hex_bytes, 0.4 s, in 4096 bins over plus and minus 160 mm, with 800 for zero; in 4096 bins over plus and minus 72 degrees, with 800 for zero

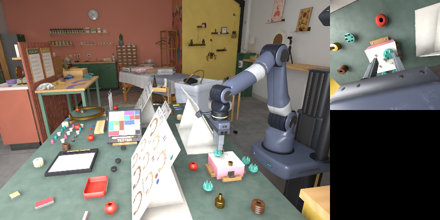R 217 423 790, 0 100 0, -13 0 99, 42. Base. Camera 547, -1 31 95, 100 3 0

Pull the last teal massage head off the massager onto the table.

7B6873A048008008009D7800800800
